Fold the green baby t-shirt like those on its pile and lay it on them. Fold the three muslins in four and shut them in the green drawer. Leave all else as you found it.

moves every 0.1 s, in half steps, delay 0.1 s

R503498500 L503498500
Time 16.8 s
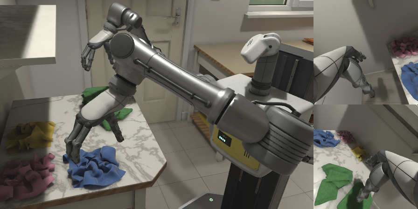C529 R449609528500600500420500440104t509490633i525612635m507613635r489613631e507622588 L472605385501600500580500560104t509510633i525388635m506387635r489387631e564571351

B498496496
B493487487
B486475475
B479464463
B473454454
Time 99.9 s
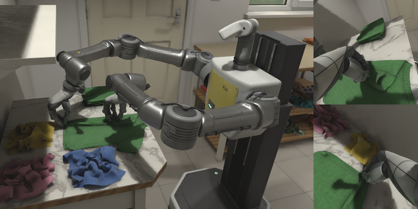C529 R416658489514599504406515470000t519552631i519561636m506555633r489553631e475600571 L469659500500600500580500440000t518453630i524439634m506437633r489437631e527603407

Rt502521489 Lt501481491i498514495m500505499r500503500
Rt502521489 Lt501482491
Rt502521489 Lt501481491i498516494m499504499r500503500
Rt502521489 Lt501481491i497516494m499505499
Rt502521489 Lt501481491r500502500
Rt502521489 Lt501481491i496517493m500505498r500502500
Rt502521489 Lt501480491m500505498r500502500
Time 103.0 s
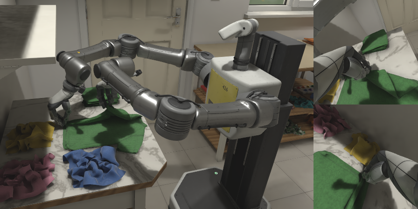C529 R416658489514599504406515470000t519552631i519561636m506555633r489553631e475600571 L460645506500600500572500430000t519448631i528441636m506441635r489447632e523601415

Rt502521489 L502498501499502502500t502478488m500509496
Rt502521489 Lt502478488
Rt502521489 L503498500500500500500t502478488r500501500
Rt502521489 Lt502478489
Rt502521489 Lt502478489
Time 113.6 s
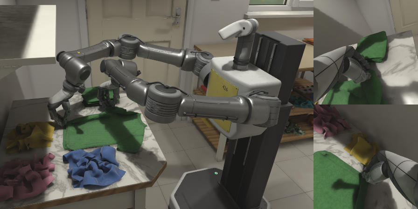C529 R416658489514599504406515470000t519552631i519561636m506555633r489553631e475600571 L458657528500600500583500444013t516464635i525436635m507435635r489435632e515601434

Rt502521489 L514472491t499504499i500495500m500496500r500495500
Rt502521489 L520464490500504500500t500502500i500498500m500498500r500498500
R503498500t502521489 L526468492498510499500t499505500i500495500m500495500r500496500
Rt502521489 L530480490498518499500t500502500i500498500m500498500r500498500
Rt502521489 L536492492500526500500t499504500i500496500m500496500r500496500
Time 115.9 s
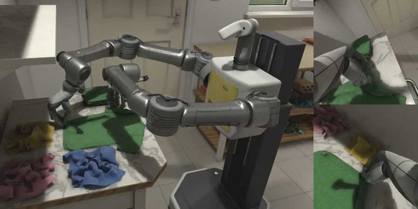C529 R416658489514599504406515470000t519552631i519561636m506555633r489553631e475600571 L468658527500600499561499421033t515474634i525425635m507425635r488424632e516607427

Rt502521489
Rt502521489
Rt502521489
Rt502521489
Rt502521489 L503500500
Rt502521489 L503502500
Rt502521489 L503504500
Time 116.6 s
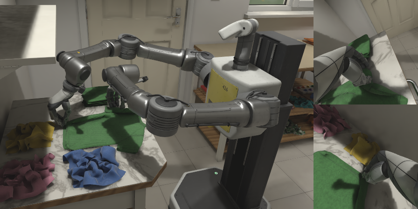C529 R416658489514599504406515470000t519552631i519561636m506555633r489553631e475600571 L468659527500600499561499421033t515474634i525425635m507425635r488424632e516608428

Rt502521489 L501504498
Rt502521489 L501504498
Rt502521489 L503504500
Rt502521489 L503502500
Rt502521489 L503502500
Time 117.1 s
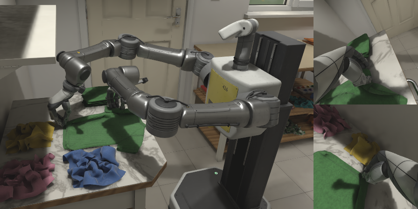C529 R416658489514599504406515470000t519552631i519561636m506555633r489553631e475600571 L468661527500600499561500421033t515474634i525425635m507425635r488424632e516608428

Rt502521489 L501502498t500498500i500501500r500502500
Rt502521489 Lt501496500i500504500m500504500r500504500
Rt502521489 L503502500t501492498i500504499m500501500r500505500
Rt502521489 Lt502482495i499509498m499504499r500505500
Rt502521489 Lt502478493i499511497m499505498r500504500
Rt502521489 Lt501485496i499508498
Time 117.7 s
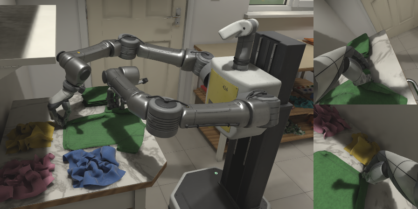C529 R416658489514599504406515470000t519552631i519561636m506555633r489553631e475600571 L468661527500600499561500421021t516465633i525430634m507427634r488429632e516609428

Rt502521489 L502500497t499496499i500503499m500503500r500502500
Rt502521489 L502502497t498503502i500499501r500502500
Rt502521489 Lt498506502i500498501m500500501r500502500
Rt502521489 L503502500t498507502i500498501r500502500
Rt502521489 Lt498506502i500498501m500499502r500502500
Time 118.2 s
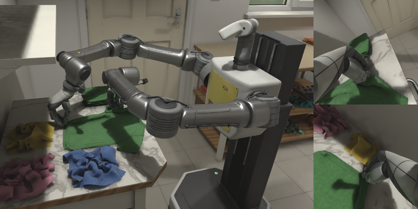C529 R416658489514599504406515470000t519552631i519561636m506555633r489553631e475600571 L468661527500600500561500421007t518456631i524435634m506432633r488433631e516609427

Rt502521489 L503504500t499505502i501498501
Rt502521489
Rt502521489 Lt500497500i500502500m500500501r500501500
Rt502521489 L503504500t500491497i499506498m500502500
Rt502521489 L504502498t501481493i499511496m500505499r500501500
Rt502521489 Lt502476489i498514495m500507498r500502500
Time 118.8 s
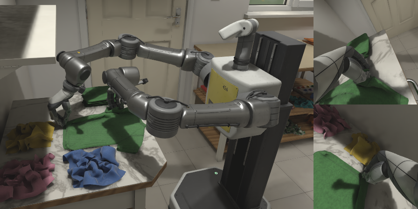C529 R416658489514599504406515470000t519552631i519561636m506555633r489553631e475600571 L468661527500600500561500421005t518456631i524437634m506434634r488435632e516609428

Rt502521489 L502502497t501480491
Rt502521489 L501502498t501481491m500505499
Rt502521489 Lt501480491i499513495m500505499r500501500
Rt502521489 L503502500t502480491i499514495m500505499r500502500
Rt502521489 Lt502479490m500506498
Rt502521489 L503504500t502479490i498515494r500502500
Rt502521489 Lt502479490m500506498
Rt502521489 Lt502479490
Rt502521489 Lt502479490r500501500
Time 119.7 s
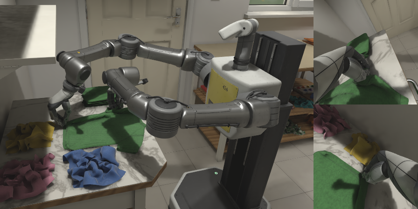C529 R416658489514599504406515470000t519552631i519561636m506555633r489553631e475600571 L468661527500600500561500421000t518453631i524438634m506438633r489440631e516609428

Rt502521489 Lt502479489i497515494m500506498
Rt502521489 Lt502478489
Rt502521489 L504502498t502478490
Rt502521489 L504496498t502478490
Rt502521489 L503488500t502478489i498516494r500501500
Rt502521489 L503478500t502478489i498517494m500507498
Rt502521489 L504468498t502478489r500501500
Rt502521489 L504464498t502477489m500508497r500501500
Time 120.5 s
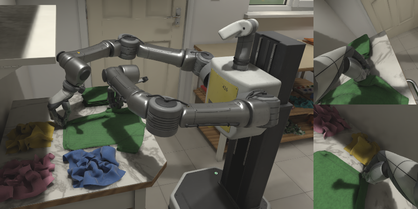C529 R416658489514599504406515470000t519552631i519561636m506555633r489553631e475600571 L468658527500600499561500421000t518453632i525438635m507438634r489441631e516607427

Rt502521489 L506462499t502476489i497517493r500502500
Rt502521489 L506462499t502476488m499508497
Rt502521489 L508462496500498500500t502476488i497518493
Rt502521489 L510462493t502476488
Rt502521489 L514462491500496500500t502476488
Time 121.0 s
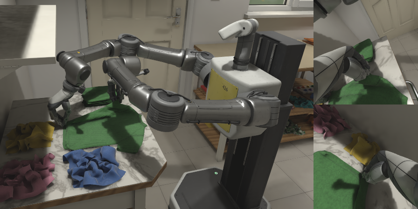C529 R416658489514599504406515470000t519552631i519561636m506555633r489553631e475600571 L469649527500600499562500422000t518453632i524438635m506439635r489443631e516603427

Rt502521489 L514464488t503475487m500508496r500501500
Rt502521489 L513466487501496498500t503475487
Rt502521489 L512468484t503475487
Rt502521489 L510472480t503475487
Rt502521489 L510474477t503475487i498519492
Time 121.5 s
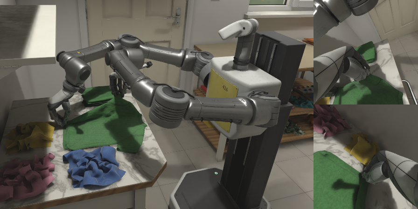C529 R416658489514599504406515470000t519552631i519561636m506555633r489553631e475600571 L472640523501600500564500423000t518453632i524438635m506439635r489444632e519597424

Rt502521489 L508476476t503475487
Rt502521489 L507480475t503475487
Rt502521489 L505486481t503475487m500509496
Rt502521489 L505490486t503475487
Rt502521489 Lt503475487
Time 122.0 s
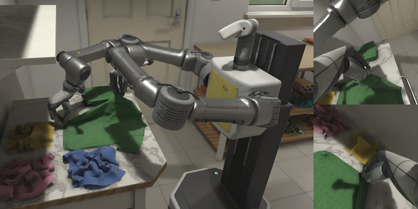C529 R416658489514599504406515470000t519552631i519561636m506555633r489553631e475600571 L473636518501600500564500423000t518453632i526439635m507439635r489444632e521596419

Rt502521489 Lt503475487
Rt502521489 L501498498t503475487
Rt502521489 L501498498t503475487
Rt502521489 Lt503475487
Rt502521489 Lt503475487
Rt502521489 Lt503475487
Rt502521489 Lt503475487
Rt502521489 Lt503475487
Rt502521489 L502500504t503475487
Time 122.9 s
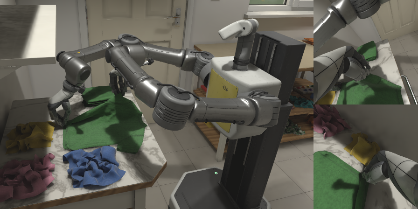C529 R416658489514599504406515470000t519552631i519561636m506555633r489553631e475600571 L473636517501600500564499423000t518453632i526439635m507439635r489444632e522596419

Rt502521489 L502504507t503475487
Rt502521489 L502510514t503475487
Rt502521489 L503516520t503475487
Rt502521489 L503520522t503475487
Rt502521489 L504520518t503475487
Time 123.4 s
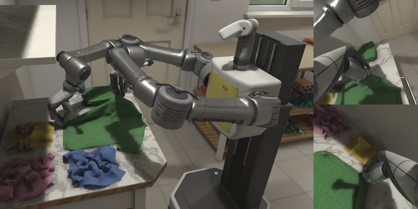C529 R416658489514599504406515470000t519552631i519561636m506555633r489553631e475600571 L473639521501600500564499423000t518453632i526439635m507439635r489444632e520596421

Rt502521489 L505516514t503475487
Rt502521489 L505510506t503475487
Rt502521489 L505504496t503475487
Rt502521489 L507500488t503475487
Rt502521489 L510498477t503475487
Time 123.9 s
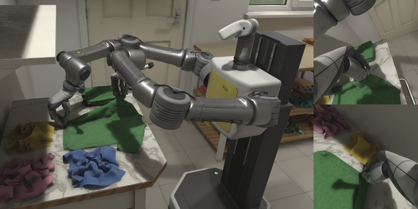C529 R416658489514599504406515470000t519552631i519561636m506555633r489553631e475600571 L474642522501600500564499423000t518453632i526439635m507439635r489444632e520598422

Rt502521489 L512498469t503475487
Rt502521489 L513498467t503475487
Rt502521489 L512500469t503475487
Rt502521489 L511502473t503475487
Rt502521489 L509506474t503475487
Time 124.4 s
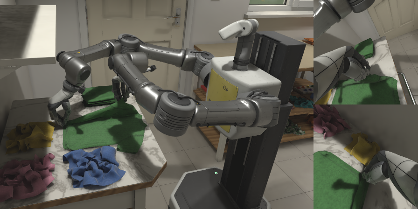C529 R416658489514599504406515470000t519552631i519561636m506555633r489553631e475600571 L476642515501600500564500423000t518453632i526439635m507439635r489444632e522599416

Rt502521489 L508508476t503475487
Rt502521489 L508512473t503475487
Rt502521489 L507512475t503475487
Rt502521489 L507512475t503475487
Rt502521489 L507512478499498502500t503475487
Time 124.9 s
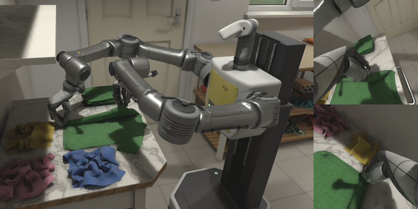C529 R416658489514599504406515470000t519552631i519561636m506555633r489553631e475600571 L477646508501600500564500423000t518453632i526439635m507439635r489444632e526601409

Rt502521489 L507514478t503475487
Rt502521489 L506516479t503475487
Rt502521489 L506518479500498500500t503475487e509508484
Rt502521489 L505518481t503475487
Rt502521489 L505518481t503475487
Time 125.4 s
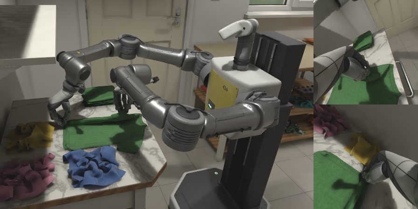C529 R416658489514599504406515470000t519552631i519561636m506555633r489553631e475600571 L478650503500600500565500424000t518453632i526439635m507439635r489444632e528603405

Rt502521489 L505520484500498500500t503475487
Rt502521489 L504520485t503475487
Rt502521489 L504520488t503475487
Rt502521489 L504518488500498500500t503475487
Rt502521489 L504514491t503475487
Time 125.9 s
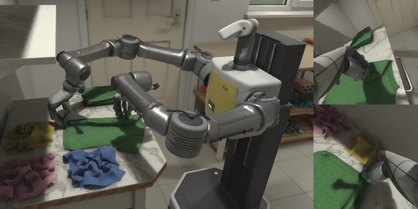C529 R416658489514599504406515470000t519552631i519561636m506555633r489553631e475600571 L479656499500600500566500425000t518453632i526439635m507439635r489444632e530606401

Rt502521489 L504508495t503475487
Rt502521489 Lt503475487
Rt502521489 Lt503475487
Rt502521489 Lt503475487
Rt502521489 Lt503475487
Rt502521489 Lt503475487
Rt502521489 Lt503475487
Rt502521489 Lt503475487
Rt502521489 Lt503475487
Rt502521489 Lt503475487
Rt502521489 L502496501t503475487
Rt502521489 L500492503t503475487
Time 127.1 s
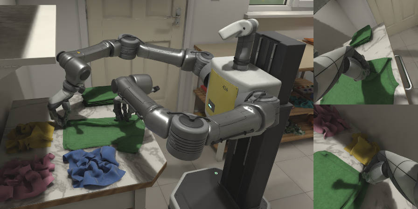C529 R416658489514599504406515470000t519552631i519561636m506555633r489553631e475600571 L479657499500600500567500425000t518453632i526439635m507439635r489444632e531607401

Rt502521489 L501484506t503475487
Rt502521489 L500476510t503475487
Rt502521489 L499472514t503475487
Rt502521489 L498470519t503475487
Rt502521489 L497470523t503475487
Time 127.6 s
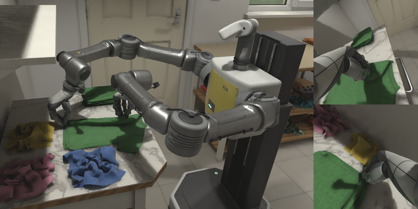C529 R416658489514599504406515470000t519552631i519561636m506555633r489553631e475600571 L478652501500600500567500425000t518453632i526439635m507439635r489444632e529604404

Rt502521489 L496472525t503475487
Rt502521489 L496478525t503475487
Rt502521489 L496480525t503475487
Rt502521489 L497482528t503475487
Rt502521489 L497484530t503475487
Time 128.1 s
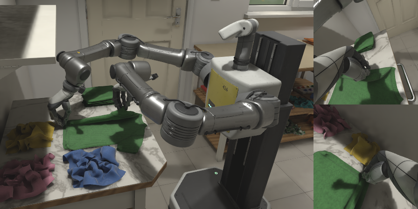C529 R416658489514599504406515470000t519552631i519561636m506555633r489553631e475600571 L477647507500600500567500425000t518453632i526439635m507439635r489444632e527601408

Rt502521489 L496486532t503475487
Rt502521489 L496488535t503475487
Rt502521489 L496490535t503475487
Rt502521489 L496490535t503475487
Rt502521489 L493492535t503475487
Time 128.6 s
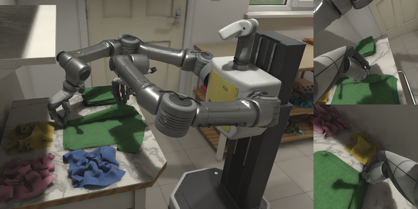C529 R416658489514599504406515470000t519552631i519561636m506555633r489553631e475600571 L475644515500600500567500425000t518453632i526439635m507439635r489444632e523598416

Rt502521489 L492494534t503475487
Rt502521489 L493498532t503475487
Rt502521489 L493498532t503475487
Rt502521489 L493502532500502503500t503475487
Rt502521489 L491506531t503475487
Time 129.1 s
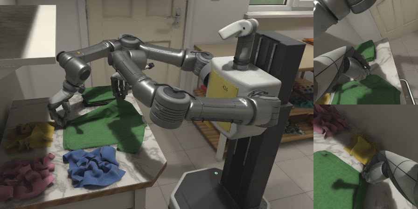C529 R416658489514599504406515470000t519552631i519561636m506555633r489553631e475600571 L473643525500600500567500425000t518453632i526439635m507439635r489444632e518597426

Rt502521489 L493510530502504501500t503475487
Rt502521489 L493512530t503475487
Rt502521489 L494512528500502500500t503475487
Rt502521489 L496512525500502500500t503475487
Rt502521489 L498510519t503475487
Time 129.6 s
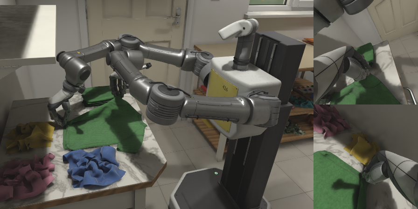C529 R416658489514599504406515470000t519552631i519561636m506555633r489553631e475600571 L470646532500600500565500424000t518453632i526439635m507439635r489444632e516599432

Rt502521489 L499506512t503475487
Rt502521489 Lt503475487
Rt502521489 L503500500t503475487
Rt502521489 Lt503475487
Rt502521489 Lt503475487
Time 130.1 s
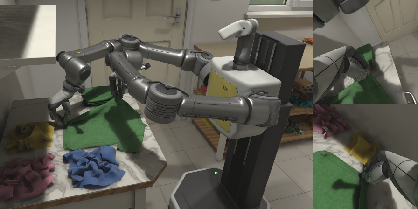C529 R416658489514599504406515470000t519552631i519561636m506555633r489553631e475600571 L469648535500600500564500423000t518453632i526439635m507439635r489444632e515600434

Rt502521489 Lt503475487
Rt502521489 Lt503475487
Rt502521489 Lt503475487
Rt502521489 Lt503475487
Rt502521489 L504500498t503475487
Rt502521489 L504504495t503475487
Rt502521489 L504512491t503475487
Rt502521489 L507516488t503475487
Rt502521489 L508516483t503475487
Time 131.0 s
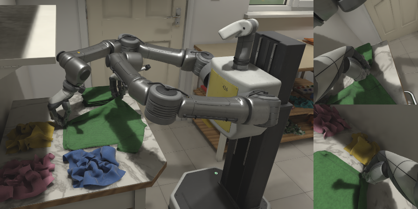C529 R416658489514599504406515470000t519552631i519561636m506555633r489553631e475600571 L470649534500600500564500423000t518453632i526439635m507439635r489444632e515601433

Rt502521489 L510514480t503475487
Rt502521489 L511508479t503475487
Rt502521489 L510502477t503475487
Rt502521489 L509498474t503475487
Rt502521489 L509498474t503475487
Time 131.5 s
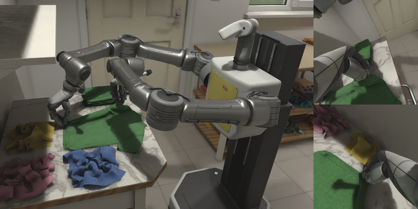C529 R416658489514599504406515470000t519552631i519561636m506555633r489553631e475600571 L471652529500600500564500423000t518453632i526439635m507439635r489444632e516603428

Rt502521489 L511498473t503475487
Rt502521489 L512500471t503475487
Rt502521489 L510500470t503475487
R503498500502500501500t502521489 L510498470t503475487e511500476
Rt502521489 L511498473t503475487
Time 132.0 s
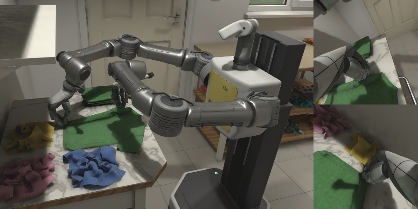C529 R416658489514599504406515470000t519552631i519561636m506555633r489553631e475600571 L473653522500600500564500423000t518453632i526439635m507439635r489444632e519604421

Rt502521489 L511498473t503475487
Rt502521489 L509500472t503475487
Rt502521489 L509500472t503475487
Rt502521489 L511500473t503475487
Rt502521489 L509500472498498499500t503475487
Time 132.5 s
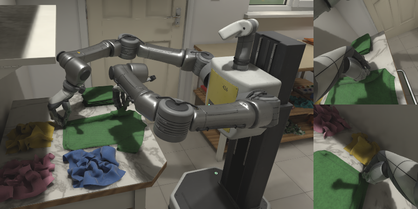C529 R416658489514599505406514470000t519552631i519561636m506555633r489553631e475600571 L475653515500600500564500423000t518453632i526439635m507439635r489444632e522603415

Rt502521489 L509502472t503475487
Rt502521489 L508502473t503475487
Rt502521489 L509502474t503475487
Rt502521489 L508502473t503475487
Rt502521489 L508504473500498500500t503475487
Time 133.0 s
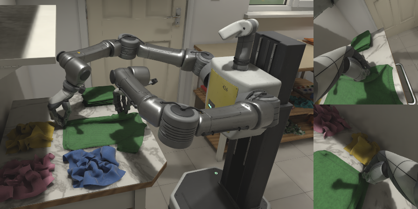C529 R416658489514599505406514470000t519552631i519561636m506555633r489553631e475600571 L477654508500600500565500424000t518453632i526439635m507439635r489444632e525604409

Rt502521489 L507504475t503475487
Rt502521489 L508506476t503475487
Rt502521489 L508508476t503475487
Rt502521489 L507510478500498500500t503475487
Rt502521489 L506510482t503475487
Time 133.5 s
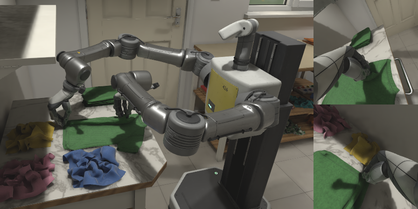C529 R416658489514599505406514470000t519552631i519561636m506555633r489553631e475600571 L479655502500600500566500425000t518453632i526439635m507439635r489444632e529606403

Rt502521489 L504506488t503475487
Rt502521489 L503502492t503475487
Rt502521489 Lt503475487
Rt502521489 Lt503475487
Rt502521489 Lt503475487
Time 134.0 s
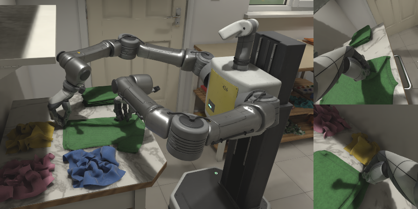C529 R416658489514599505406514470000t519552631i519561636m506555633r489553631e475600571 L479657499500600500566500425000t518453632i526439635m507439635r489444632e531607401

Rt502521489 Lt503475487
Rt502521489 Lt503475487
Rt502521489 Lt503475487
Rt502521489 Lt503475487
Rt502521489 Lt503475487
Rt502521489 Lt503475487
Rt502521489 Lt503475487
Rt502521489 Lt503475487
Rt502521489 Lt503475487
Rt502521489 L500496503t503475487
Rt502521489 L501492508t503475487
Rt502521489 L502486514t503475487
Rt502521489 L501484521t503475487
Rt502521489 L499488527t503475487
Rt502521489 L497492533t503475487
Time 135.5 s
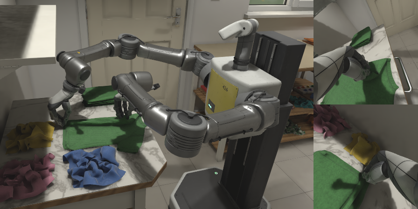C529 R416658489514599505406514470000t519552631i519561636m506555633r489553631e475600571 L479655501500600500566500425000t518453632i526439635m507439635r489444632e529605403

Rt502521489 L496496538t503475487
Rt502521489 L495496539t503475487
Rt502521489 L497498533t503475487
Rt502521489 L497502523t503475487
Rt502521489 L500510510t503475487
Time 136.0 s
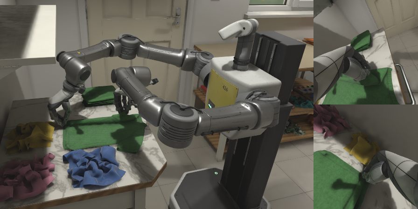C529 R416658489514599505406514470000t519552631i519561636m506555633r489553631e475600571 L478654510500600500566499425000t518453632i526439635m507439635r489444632e524604411

Rt502521489 L502516504t503475487
Rt502521489 L503514500t503475487
Rt502521489 L503510500t503475487
Rt502521489 Lt503475487
Rt502521489 Lt503475487
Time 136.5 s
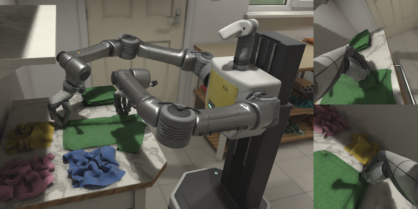C529 R416658489514599505406514470000t519552631i519561636m506555633r489553631e475600571 L477657512500600500566500425000t518453632i526439635m507439635r489444632e523606412

Rt502521489 Lt503475487
Rt502521489 Lt503475487
Rt502521489 Lt503475487
Rt502521489 Lt503475487
Rt502521489 Lt503475487
Rt502521489 Lt503475487
Rt502521489 Lt503475487
Rt502521489 Lt503475487
Rt502521489 Lt503475487
Rt502521489 Lt503475487
Rt502521489 Lt503475487
Rt502521489 Lt503475487
Rt502521489 L502496501t503475487
Rt502521489 L500492503t503475487
Rt502521489 L501484506t503475487
Rt502521489 L500478510t503475487
Rt502521489 L499474514t503475487
